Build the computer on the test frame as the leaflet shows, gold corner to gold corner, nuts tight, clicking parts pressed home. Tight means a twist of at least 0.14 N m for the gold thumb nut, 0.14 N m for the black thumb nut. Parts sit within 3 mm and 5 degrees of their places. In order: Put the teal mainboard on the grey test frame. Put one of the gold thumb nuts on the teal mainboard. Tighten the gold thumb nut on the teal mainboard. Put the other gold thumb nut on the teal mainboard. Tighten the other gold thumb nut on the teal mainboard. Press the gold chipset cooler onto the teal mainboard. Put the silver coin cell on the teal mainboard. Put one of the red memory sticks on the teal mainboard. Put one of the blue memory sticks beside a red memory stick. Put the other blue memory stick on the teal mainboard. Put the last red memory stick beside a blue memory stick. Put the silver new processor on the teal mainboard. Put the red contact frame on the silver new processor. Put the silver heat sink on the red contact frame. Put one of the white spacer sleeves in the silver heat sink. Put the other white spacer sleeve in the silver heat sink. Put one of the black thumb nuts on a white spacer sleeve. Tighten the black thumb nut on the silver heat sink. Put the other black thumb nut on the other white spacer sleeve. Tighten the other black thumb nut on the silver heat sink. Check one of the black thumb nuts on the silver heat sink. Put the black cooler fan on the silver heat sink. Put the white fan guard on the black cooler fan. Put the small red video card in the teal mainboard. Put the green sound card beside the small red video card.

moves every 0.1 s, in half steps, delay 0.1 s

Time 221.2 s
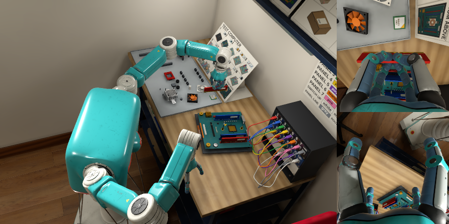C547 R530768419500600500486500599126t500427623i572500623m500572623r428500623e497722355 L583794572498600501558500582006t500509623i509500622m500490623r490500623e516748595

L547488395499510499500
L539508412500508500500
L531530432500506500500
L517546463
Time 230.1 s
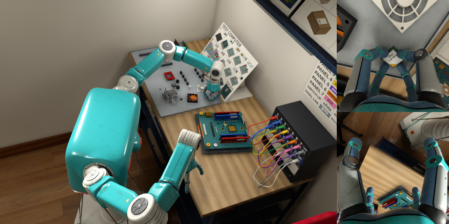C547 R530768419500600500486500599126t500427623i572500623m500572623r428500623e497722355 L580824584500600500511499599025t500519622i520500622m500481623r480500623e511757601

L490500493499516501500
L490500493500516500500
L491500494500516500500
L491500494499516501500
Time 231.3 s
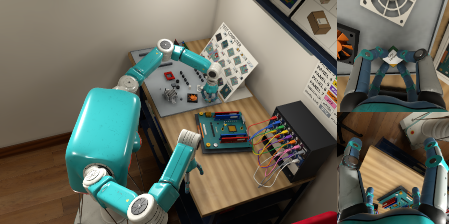C547 R530768419500600500486500599126t500427623i572500623m500572623r428500623e497722355 L576824581500600500546500589025t500519622i520500623m500481623r480500623e509757603

L490500496500516500500
L491500494500516500500
L491500494500516500500
L493500496501516501500
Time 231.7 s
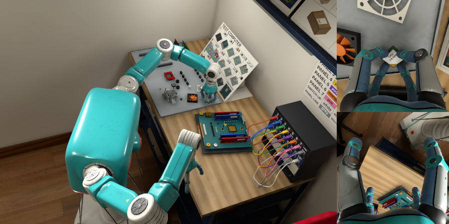C547 R530768419500600500486500599126t500427623i572500623m500572623r428500623e497722355 L575824580500600500556500583025t500519622i520500623m500481623r480500623e508757603

L491500497500518503500
L491500494499516501500
L493500496500510500500t500499500i497500499m500503499r504500499
Lt500503501i501500500m500498500r499500500
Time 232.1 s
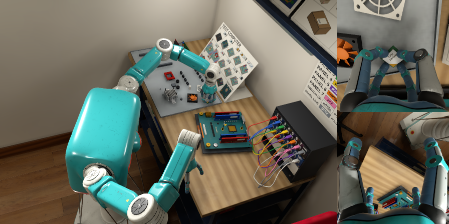C547 R530768419500600500486500599126t500427623i572500623m500572623r428500623e497722355 L574824580500600500565500576025t500519622i520500623m500481623r480500623e507757604

Lt500505501i504500500m500495500r496500500
Lt500505501i505500501m500495501
L497500500t500504501i504500501r495500501
L497498500m500497501
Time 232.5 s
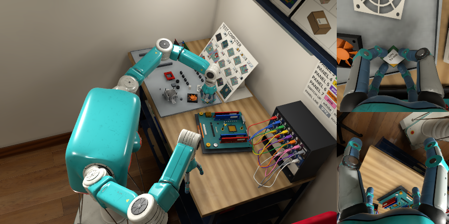C547 R530768419500600500486500599126t500427623i572500623m500572623r428500623e497722355 L574824579500600501566500575032t500523623i522500623m500478622r477500623e507757604

L497484500t500503501i503500501m500497501r497500501
L499470501m500497501
L500462500t500500499i501500500m500499500r499500500
L499466501r501500500
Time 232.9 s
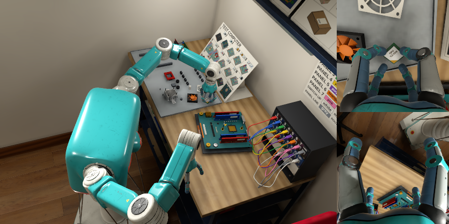C547 R530768419500600500486500599126t500427623i572500623m500572623r428500623e497722355 L573821579500600501566500575037t500526624i525500623m500475623r475500623e507756604

L499478501t500498500i499500500
Lt500499500
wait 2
Lt500502501i504500501m500498501r497500501
Lt500514504i517500504m500487504r483500504
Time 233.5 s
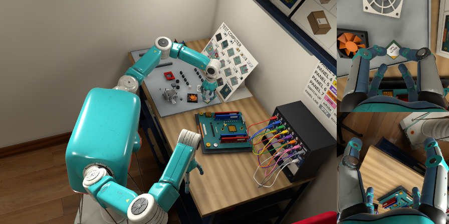C547 R530768419500600500486500599126t500427623i572500623m500572623r428500623e497722355 L573817579500600501566500575035t500524623i524500623m500475623r475500623e506754604

Lt500528504i547500500m500469504r454500500
Lt500539500i562500487m500459499r438500487
Lt500534496i548500485m500465496r452500485
Lt500521496
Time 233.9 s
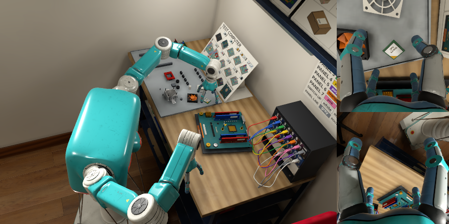C547 R530768419500600500486500599126t500427623i572500623m500572623r428500623e497722355 L573817579500600501566500575103t500558627i575500622m500442627r425500622e506754604

Li511500493r489500492
Li508500493r492500494
hold
L496498504t500491500m500508500r496500497
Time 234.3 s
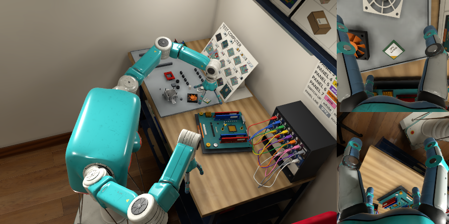C547 R530768419500600500486500599126t500427623i572500623m500572623r428500623e497722355 L573817579500600501566500575126t500573623i594500611m500428623r406500610e506754604

L489502514t500488500m500512500
L486508517499498501500t500489499
L490514510t500492499m500509499
L496514504t500494500m500510500
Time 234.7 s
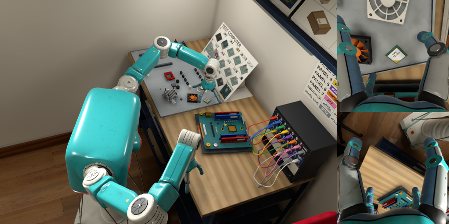C547 R530768419500600500486500599126t500427623i572500623m500572623r428500623e497722355 L572819582499600500566501576107t500560623i593500612m500440624r404500609e505754605

Lt500495500m500511499
Lt500495500m500511500
Lt500494500m500511498
Lt500493500m500512494
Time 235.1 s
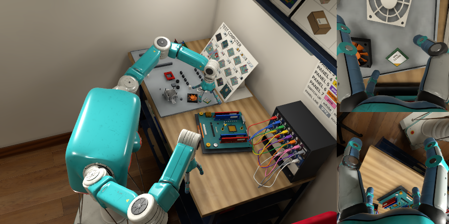C547 R530768419500600500486500599126t500427623i572500623m500572623r428500623e497722355 L571821582499600500565501576087t500553623i593500612m500452623r404500609e504755605

Lt500492500m500512491
Lt500492499m500513490
Lt500492497m500510493
L497498500t500491494m500504497
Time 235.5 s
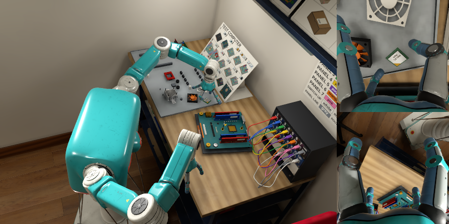C547 R530768419500600500486500599126t500427623i572500623m500572623r428500623e497722355 L571821582499600500565501576061t500543623i593500612m500468613r404500609e504755605

Lt500489491m500503499
Lt500488491
Lt500493498i503500497m500504499
Lt500506504i504500497m500501500
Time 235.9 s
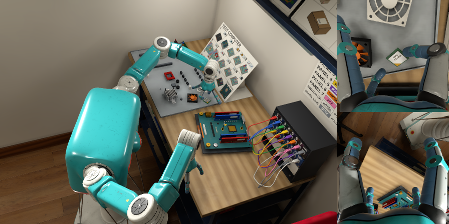C547 R530768419500600500486500599126t500427623i572500623m500572623r428500623e497722355 L571821582499600500565501576044t500529613i593500612m500472611r404500609e504755605

L499510499t500503501
L499530499501498501500t500498496
L497536500t500495495
L499530501t500498498
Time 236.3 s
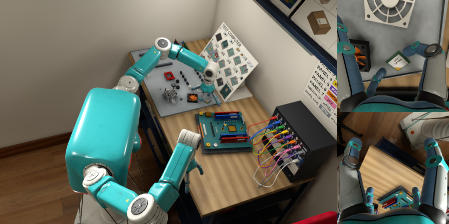C547 R530768419500600500486500599126t500427623i572500623m500572623r428500623e497722355 L571825582498600501565501576044t500530613i595500610m500473611r404500609e505756605

L497516500t500500499i501500499m500504498r501500501
L499506499t500498500m500502500r500500499
Lt500490500i502500498m500509500
Li502500498m500511501
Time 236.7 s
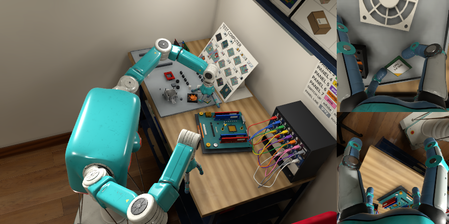C547 R530768419500600500486500599126t500427623i572500623m500572623r428500623e497722355 L571828582499600501565500576040t500528610i594500610m500475610r405500609e506758605

Lt500489501m500511501
L497506500t500501500m500501500
Lt500499497i501500499m500504496r498500499
Lt500498497i498500502m500505496r501500501
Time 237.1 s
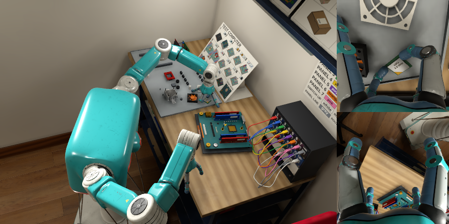C547 R530768419500600500486500599126t500427623i572500623m500572623r428500623e497722355 L571827582499600501565500576032t500524612i594500611m500478612r407500611e505757605

Li496500503r504500503
Li495500504r505500504
Li495500504r505500504
Li495500504r505500503
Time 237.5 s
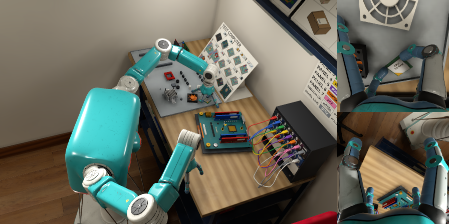C547 R530768419500600500486500599126t500427623i572500623m500572623r428500623e497722355 L571828582499600501565500576032t500524610i592500612m500478610r410500614e506758605

hold
L499486501e499488499
L499462501r504500502
L500440497499502499500t500496499i497500502m500505498r505500503
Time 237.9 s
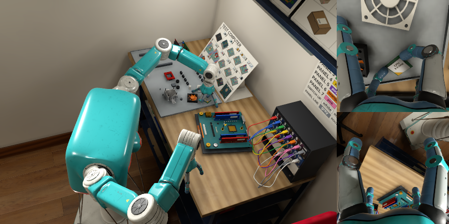C547 R531768419500600500486500599126t500427623i572500623m500572623r428500623e497722355 L571826582498600501565501576032t500524611i589500615m500479610r415500617e506757605

L500428494499504499500r505500503
L511432480500522500500t500496498
L524444459500544500500i498500501m500506498r502500501
L531460443500558500500
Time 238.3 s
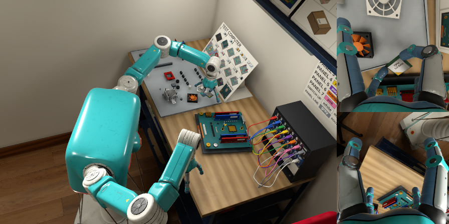C547 R530768419500600500486500599126t500427623i572500623m500572623r428500623e497722355 L573812579499600501574501567032t500524611i587500616m500478611r420500620e505753604

L535472436500566500500i497500502m500506497
L538478433500570500500i496500502
L538478433499572499500
L538478433499572499500
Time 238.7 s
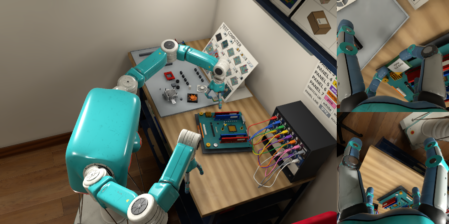C547 R530768419500600500486500599126t500427623i572500623m500572623r428500623e497722355 L582806565499600501597501523032t500524611i582500619m500478611r421500620e515753596

L535480433501570499500i497500501
L535480433500570497500
L536480435499570499500e541494445
L536478435500570500500
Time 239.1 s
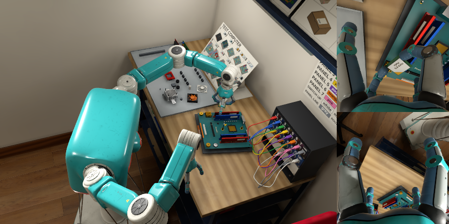C547 R530768419500600500486500599126t500427623i572500623m500572623r428500623e497722355 L590802550500600501595500469032t500524611i579500620m500478611r421500620e526754586

L535478433501570499500
L535480433501570499500
L536480435499570499500
L535484436499570499500
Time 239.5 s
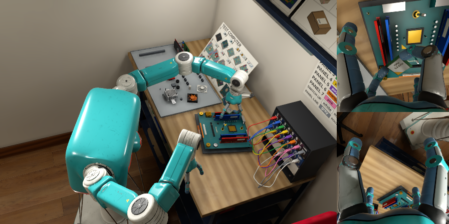C547 R530768419500600500486500599126t500427623i572500623m500572623r428500623e497722355 L599798535500600501566501425032t500524611i579500620m500478611r421500620e534753571

L535492439501566499500
L525518455501550499500
L511546477500526500500
L503558494499510499500
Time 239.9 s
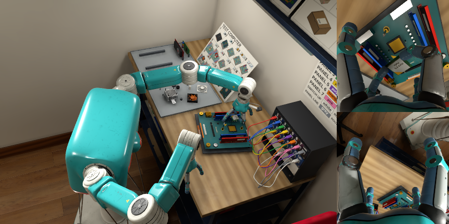C547 R530768419500600500486500599126t500427623i572500623m500572623r428500623e497722355 L606800524501600501529501404032t500524611i579500620m500478611r421500620e540754555

L499556499
L497550500
L499546501
L499530501500500500500
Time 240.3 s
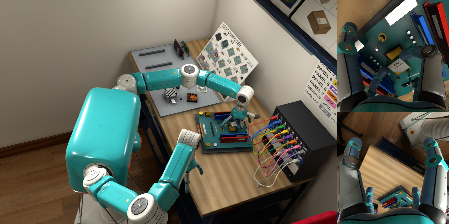C547 R530768419500600500486500599126t500427623i572500623m500572623r428500623e497722355 L606813524501600500526500404032t500524611i579500620m500478611r421500620e541760556

L497510500
hold
hold
L500506500
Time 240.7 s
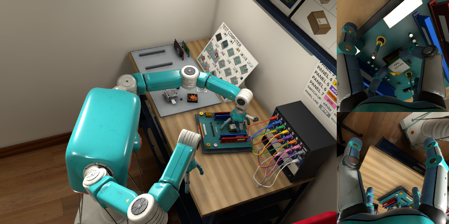C547 R530768419500600500486500599126t500427623i572500623m500572623r428500623e497722355 L606816523501600500526500403032t500524611i579500620m500478611r421500620e541762556

L501516501
L500518500
L499514499
L497510500
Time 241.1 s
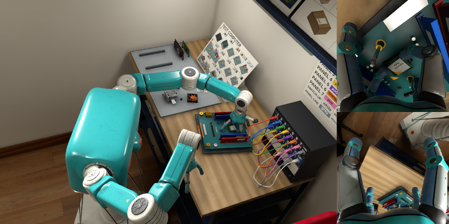C547 R530768419500600500486500599126t500427623i572500623m500572623r428500623e497722355 L606819524501600500526500404032t500524611i579500620m500478611r420500619e541764556

hold
L497506500501500499500
hold
Lt500497499m500505498
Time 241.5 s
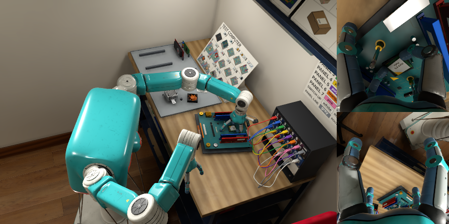C547 R530768419500600500486500599126t500427623i572500623m500572623r428500623e497722355 L606820524499600500526500404032t500524611i579500620m500478611r420500619e541764555

Lt500499499m500502499r501500500
Lt500501500m500499500r499500500
Lt500502500m500497500r499500500
Lt500503500
Lt500501500r501500500
L499502501
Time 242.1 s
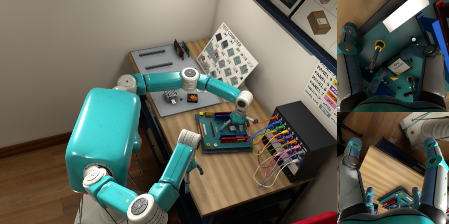C547 R530768419500600500486500599126t500427623i572500623m500572623r428500623e497722355 L606820523499600500526500404035t500526611i579500620m500477611r419500619e541764555

L499486501m500498500
L499464501m500498500
L500444500r501500501
L499438499i502500499m500499500r498500499
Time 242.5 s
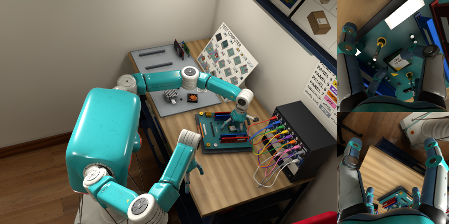C547 R531768419500600500486500599126t500427623i572500623m500572623r428500623e497722355 L606815524500600500526500404037t500526611i579500620m500476611r420500619e541763555

L497444500500500500500i507500497r494500497
L497456500i512500493r491500495
L499474499t500499500i512500492r491500494
Li509500493r491500493
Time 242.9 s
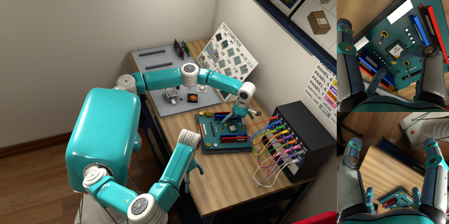C547 R530768419500600500486500599126t500427623i572500623m500572623r428500623e497722355 L606805523500600500526500404037t500526611i587500616m500475611r413500616e541757554

Li506500495r493500494
L499498501i504500497r495500496
hold
Lt500506505i498500502m500494505r502500502
Lt500518511i490500508m500480512r510500508
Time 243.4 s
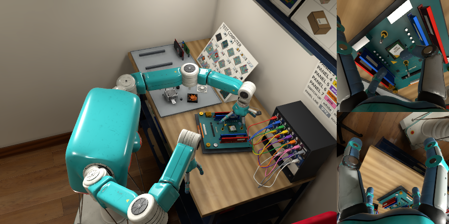C547 R530768419500600500486500599126t500427623i572500623m500572623r428500623e497722355 L606804523500600500526500404037t500525611i596500609m500475611r404500609e541757554

Lt500536513i482500512m500468513r518500512
Lt500535507i480500511m500463507r519500511
Lt500528500i486500507m500471500r514500507
Lt500515498
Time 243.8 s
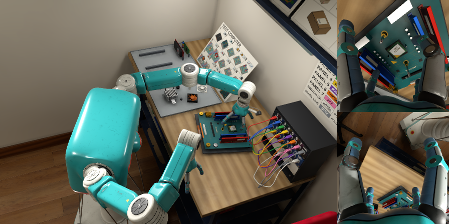C547 R530768419500600500486500599126t500427623i572500623m500572623r428500623e497722355 L606805523500600500526500404100t500558625i580500620m500444625r420500620e541757554

hold
hold
L497472500t500495500i495500501m500504500r505500501
L497450500500494500500t500488500i487500500m500512500r513500500
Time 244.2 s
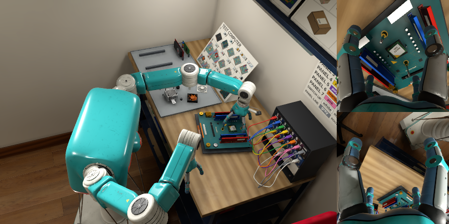C547 R530768419500600500486500599126t500427623i572500623m500572623r428500623e497722355 L606805524500600500526500404126t500573623i573500623m500428623r427500623e541757554

L496446499500476500500t500489500m500512500r512500500
L493456496500456500500t500491499i490500499m500511499r511500499
L491474497500444500500t500494500i489500500m500511500r511500500
L490490499500438500500t500495500i488500500m500511500r512500500
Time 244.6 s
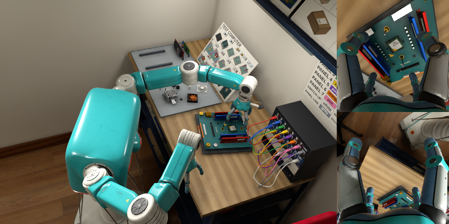C547 R530768419500600500486500599126t500427623i572500623m500572623r428500623e497722355 L605795523500600500543500410105t500560623i560500623m500442623r440500623e540752553

L490496499501434501500t500495500i488500500m500512500r512500500
L491498497501434501500t500494500i489500500m500512500r512500500
L490504496501436499500t500492500i488500500m500512500r512500500
L490514499501440499500t500491500i488500500m500512500r512500500
